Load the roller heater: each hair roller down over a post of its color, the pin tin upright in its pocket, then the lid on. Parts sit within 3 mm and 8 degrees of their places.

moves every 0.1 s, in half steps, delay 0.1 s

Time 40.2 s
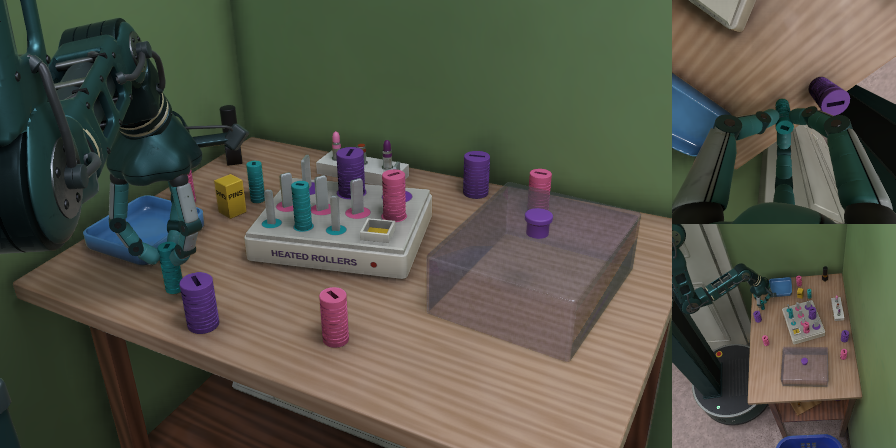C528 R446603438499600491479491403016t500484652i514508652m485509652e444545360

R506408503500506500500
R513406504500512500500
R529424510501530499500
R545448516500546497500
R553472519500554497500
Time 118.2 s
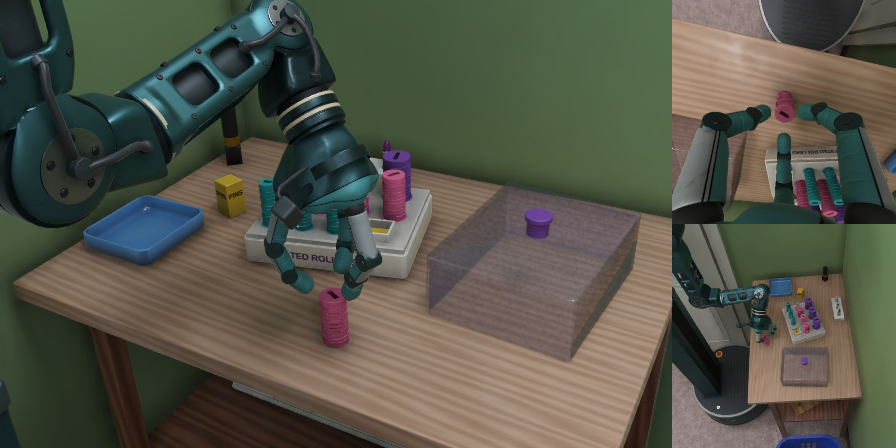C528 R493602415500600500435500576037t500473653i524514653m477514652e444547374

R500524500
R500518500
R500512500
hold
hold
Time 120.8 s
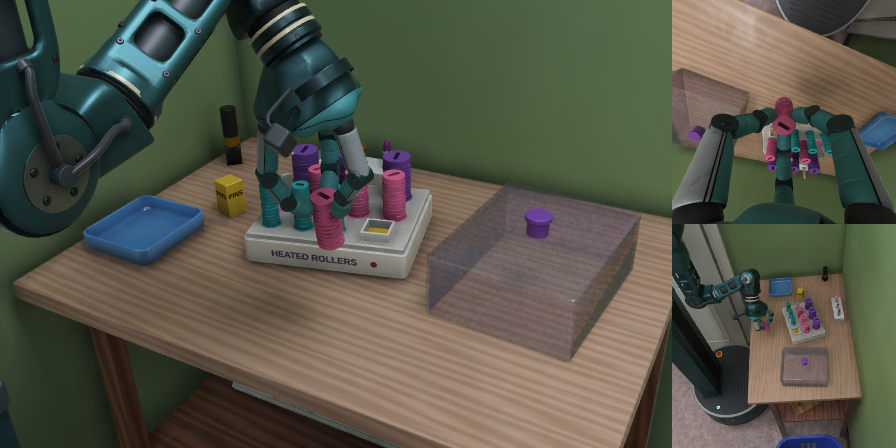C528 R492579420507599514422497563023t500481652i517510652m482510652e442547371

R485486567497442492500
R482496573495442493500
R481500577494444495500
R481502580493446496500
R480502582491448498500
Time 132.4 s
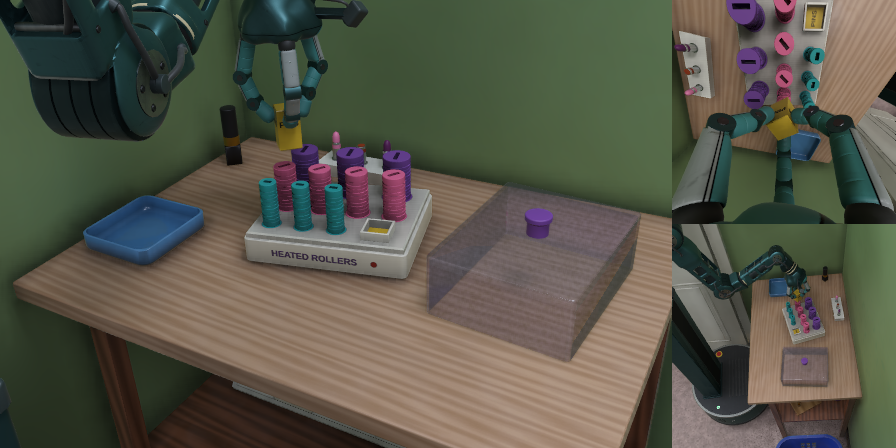C528 R482578470500600501426500433026t500478652i515509652m480512652e451543398

R556502456499534499500i491495496m514487492
R556504456500532500500t499513495m513487492
R555508455500532500500t499513495m513487492
R553518457499532499500t499513495m513487492
R551534460499530499500m513487492
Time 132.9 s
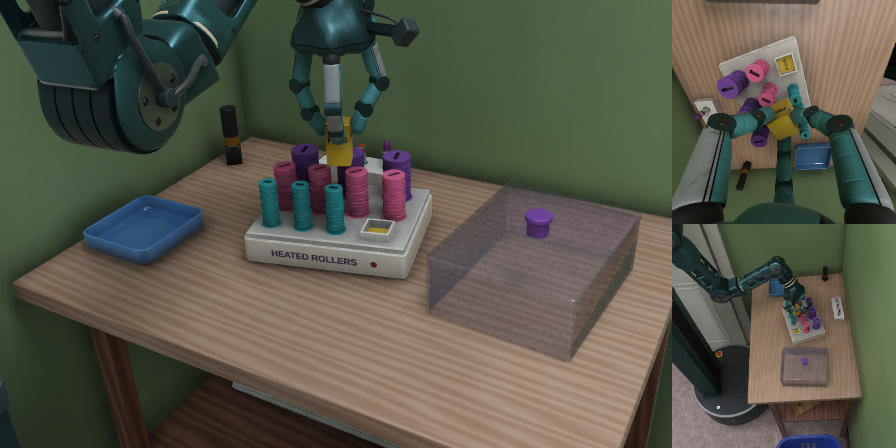C528 R497579458500600501408500460026t500478652i516509652m480512652e454543395

R538546470500522500500i492495496m513487492
R520556484500512500500t499513495i492495496m513487492
R508552494499506499500t499513495m513487492
R501536499t499513495m513486492
R499518499t499513495m513486492
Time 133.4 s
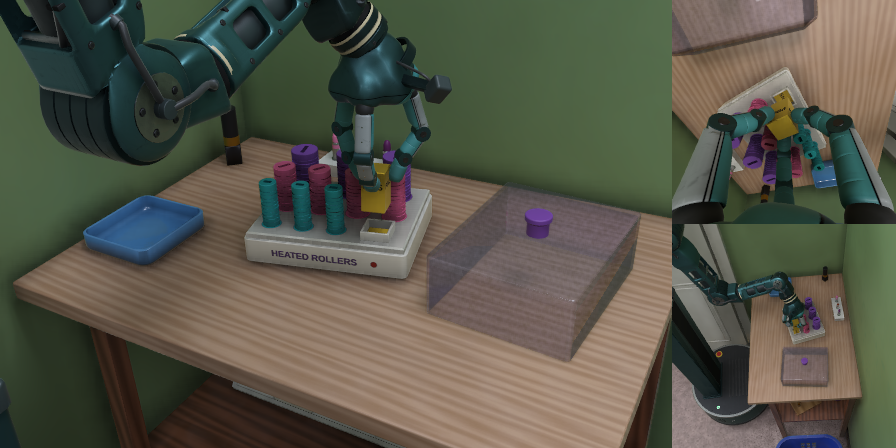C528 R506592451500600500403500477026t500478653i516509652m480512652e455544392

R499508499i492495496m513486492
Rt499513494m513486492
Rt499513494i493495496m513486492
Rt499513494m513486492
Rt499513495m513486492
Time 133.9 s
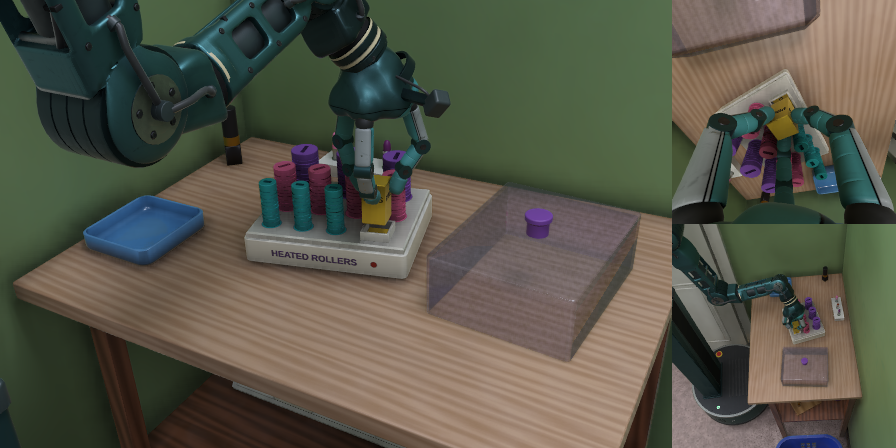C528 R506594451500600499403500477026t500478653i516509652m480512653e455544391

Rt499513495i493495497m513486492
Rt499513495m513486492
Rt499513494m513486492
Rt499513494m513486492
Rt499513494i493496497m513486492
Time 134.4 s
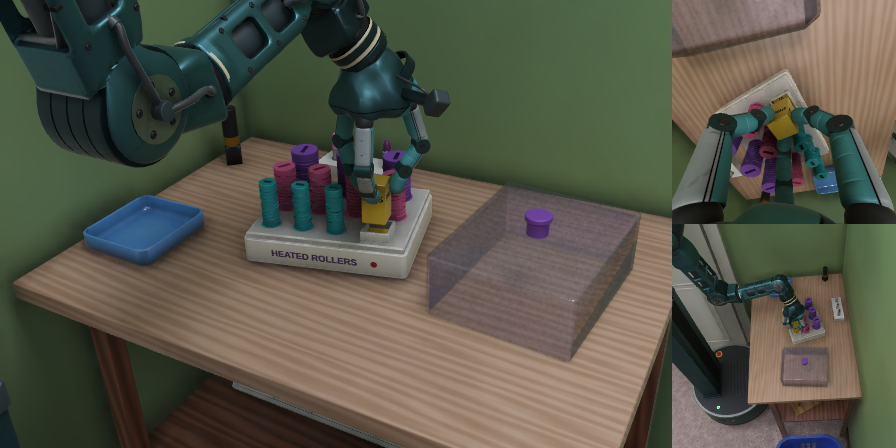C528 R506594451500600500403500477026t500478653i516509652m480512653e455544391

R500500500503498500500t499513495m513486492
R499504499508498497500t499513495m513486492
R500506497507498495500t499513495m513486492
R500508497t499513494m513486492
R500508500501500499500t499513494m513486492
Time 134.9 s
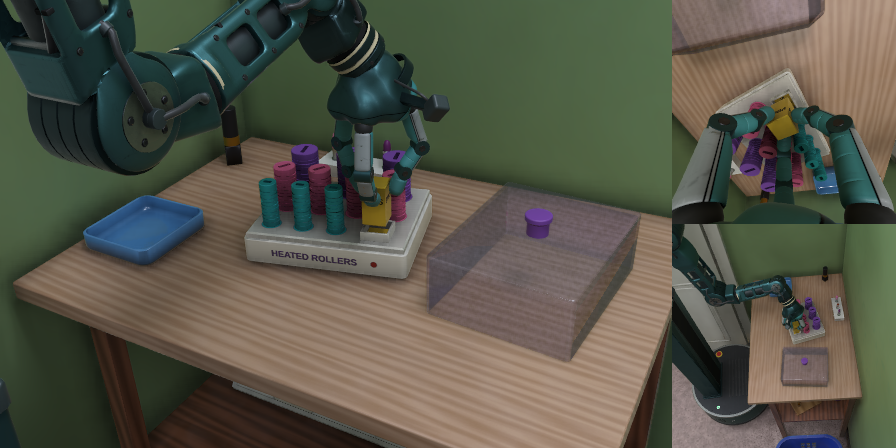C528 R506595451502600503403503475026t500478653i516509652m480512653e453545389

R499510501t499513494m513486492
R499510501t499513494m513486492
R500508500t499513495m513486492
R500508500t499513495m513486492
R500508500t499513494m513486492
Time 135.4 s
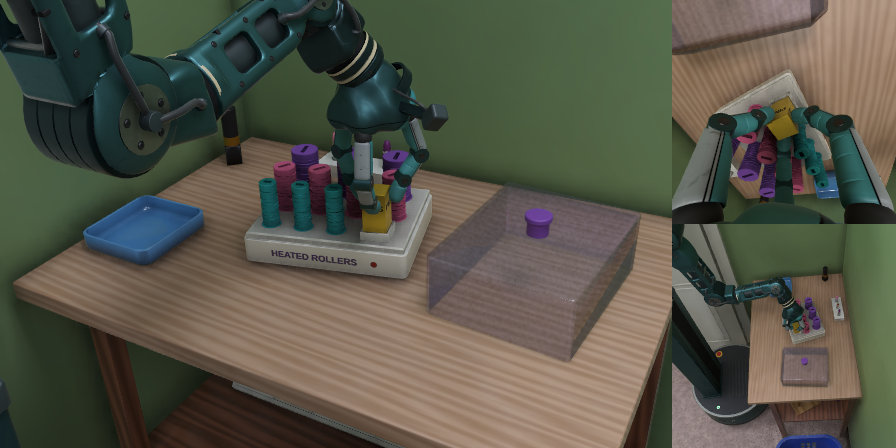C528 R506597451503600504403504475026t500478653i516509652m480512653e453545388

R500510500t499513494m513486492
R500510500t499513494m513486492
R500506500t499513494m513486492
R500502500t499513494m513486492
Rt499513494m513486492
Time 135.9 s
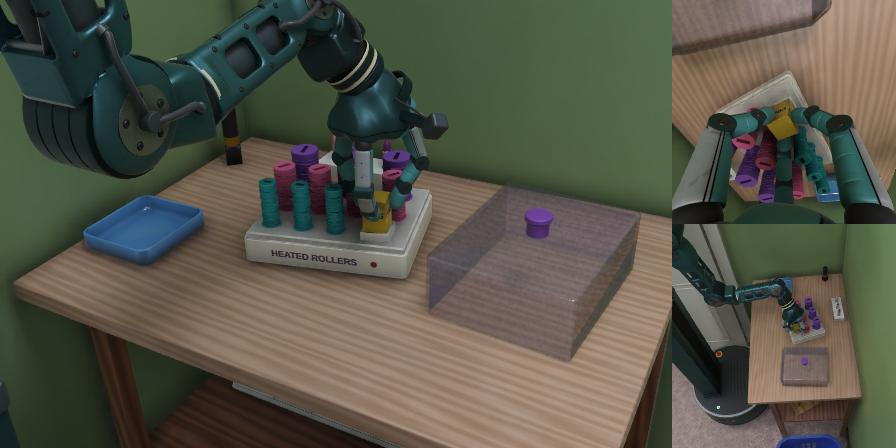C528 R506600451503600504403504475026t500478652i516509652m480512652e453545388

Rt499513494i494496497m513486492
Rt499513495m513486492
Rt500507498i497498499m507493497
R500500500t500500499i500500501m501500500
R500498500t500499500i501500500m499500500
Rt500499500i501501500m499501500
R501496501t500499500i502501500m499501500
R500492500t500498500i503502500m498501500
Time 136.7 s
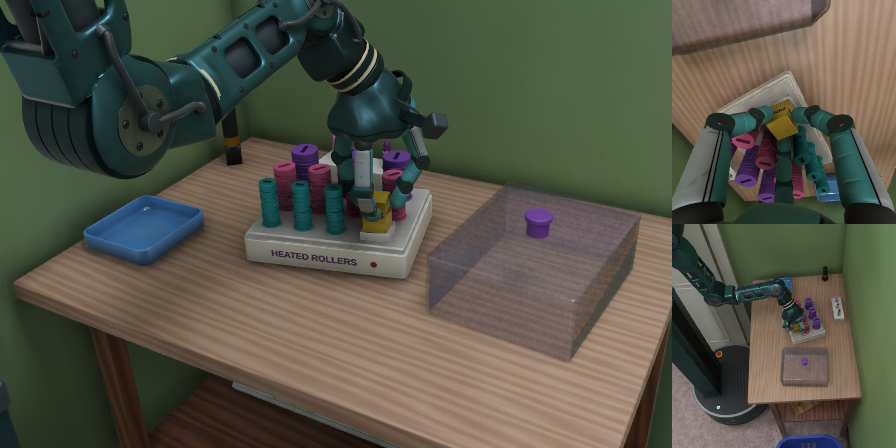C528 R506599451503600504403504475029t500476653i517510652m478513653e453545388

R500484500t500494499i507504500m495503499
R500476500t500496500m497502500
R507466498500506500500t500498500m499501500
R521458492500518503500
R538462486500534503500i501501500
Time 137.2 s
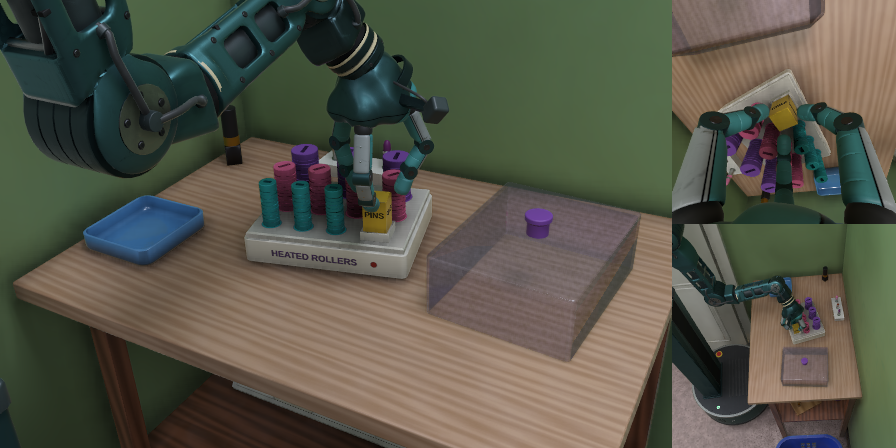C528 R506594451503600504403504477041t500471653i524514653m474515653e453545389

R553476481500548503500
R561488477499554501500
R564496474497556503500
R563500476497558503500
R563500476499558501500
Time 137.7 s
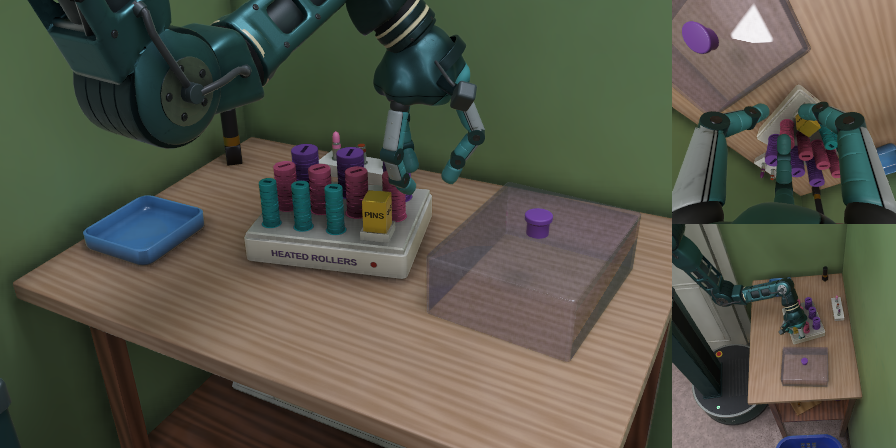C528 R520588446501600503402501521041t500471653i525514653m475515653e462541396

R563498476499558501500
R561500475499556501500
R561500475499556501500
R561502477499556501500
R556504481499550501500
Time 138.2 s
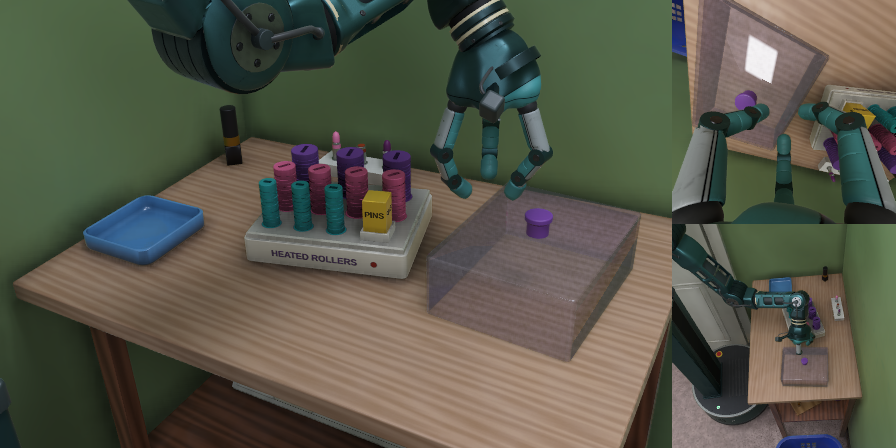C528 R538588439501600502428499569041t500471653i525514653m475515653e477533405

R546508482499542501500
R533510487497532500500
R519512491499518499500
R507510495500508500500
hold
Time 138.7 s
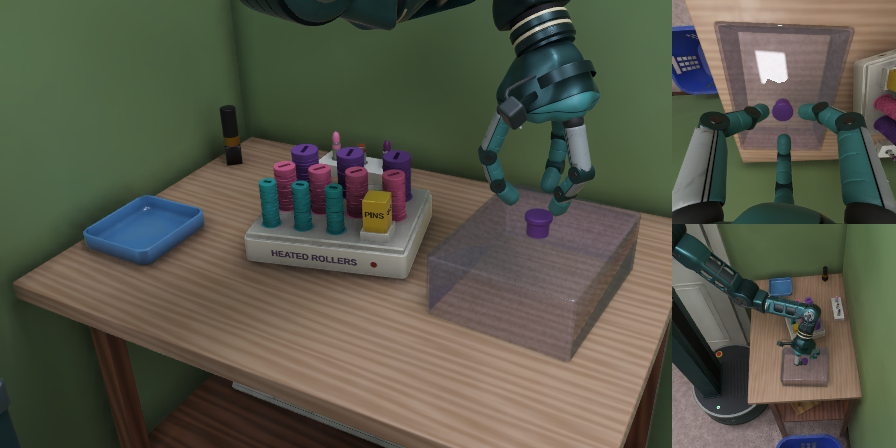C528 R549591435500600500456500590041t500471653i525514653m475515653e490523410

R500500500
hold
hold
hold
R500514500
R499526501499500499500
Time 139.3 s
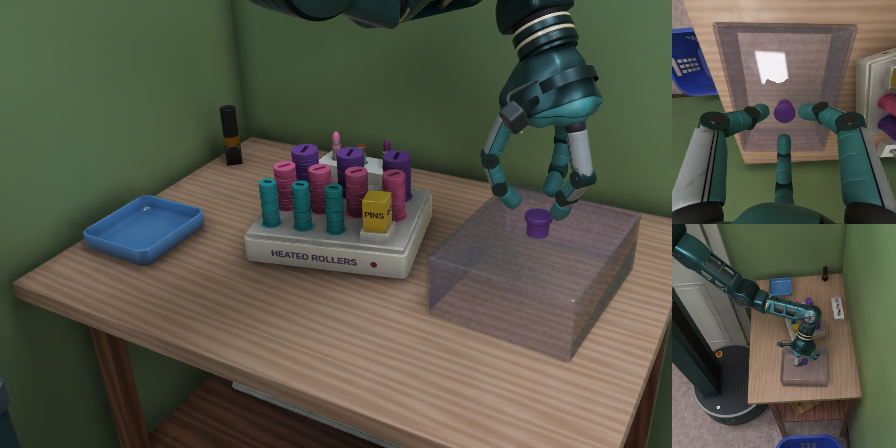C528 R549592435500600500457500590041t500471653i525514653m475515653e491522410

R499530501
R500530500
R500522500
R500514500
hold
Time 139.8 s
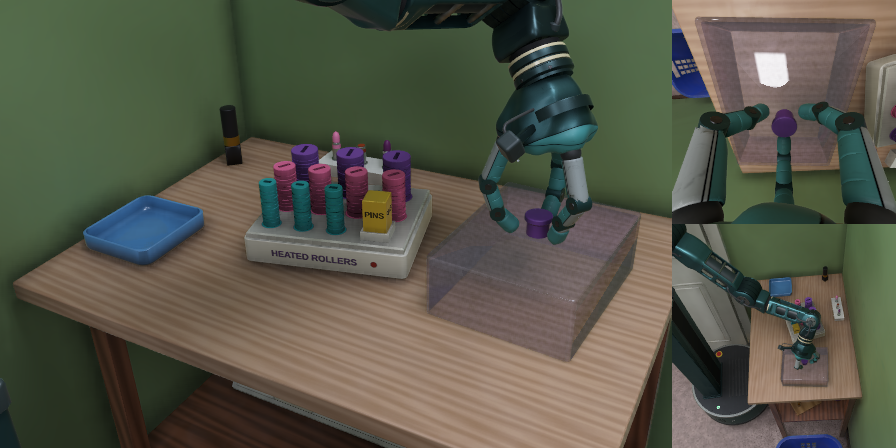C528 R549599435500600500457500590041t500471653i525514653m475515653e492520412

hold
hold
Rt500506500i496497500m505497500
hold
Rt500506500i496497500m505497500
Rt500506500i495497500m505497500
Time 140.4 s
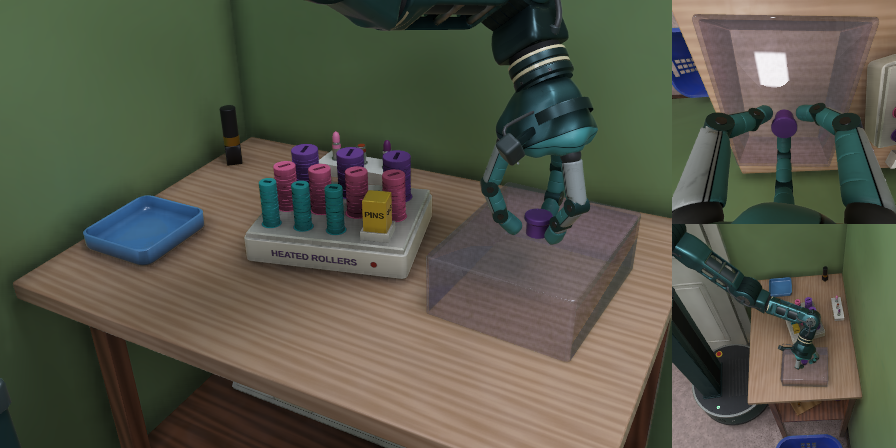C528 R549599435500600500457500590032t500476653i521512653m479512653e493520412

Rt500506500m505497500
Rt500506500i495497500m505497500
Rt500501500i495497500m505497500
Rt500503498i497498498m503498498
Rt500508496i491495495m509495495
Rt500513494i486492492m515491492
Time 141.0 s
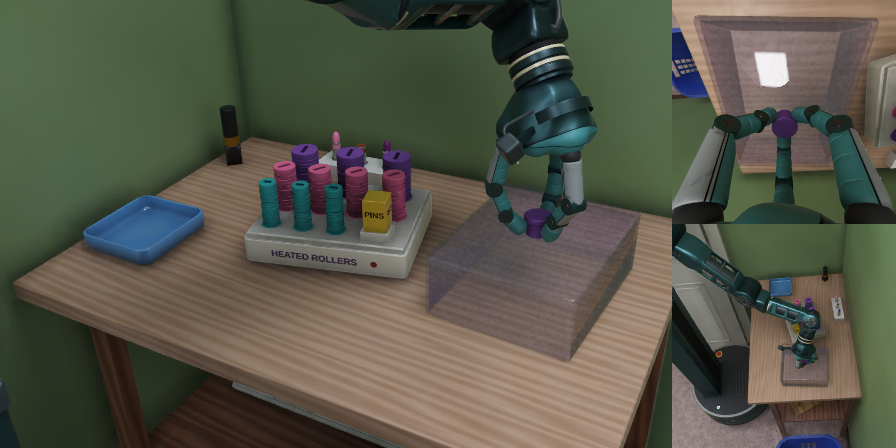C528 R549599435500600500457500590021t500481653i517510653m484509653e492520412

Rt500514494i484490491m516490491
hold
hold
R500484500
R500464500
R500434500
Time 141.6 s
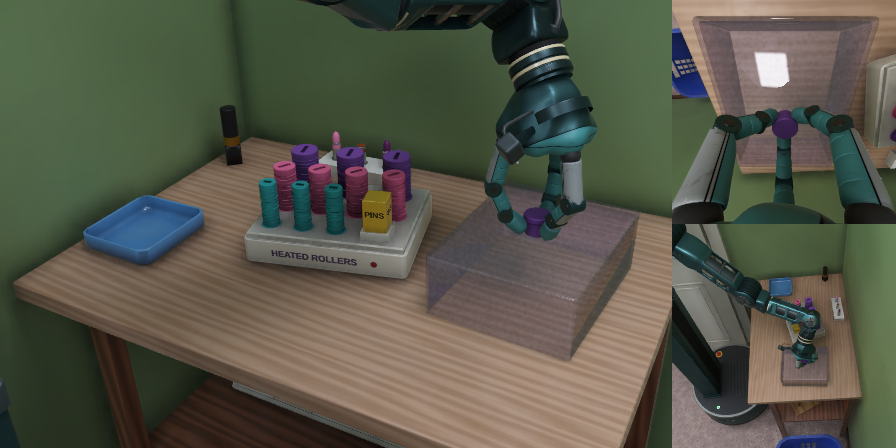C528 R549598435500600500457500590019t500484652i516509652m485509652e492520412

R500410500
R494400503500496500500
R488408508500488500500
R471432520499470501500
R452458532499452501500
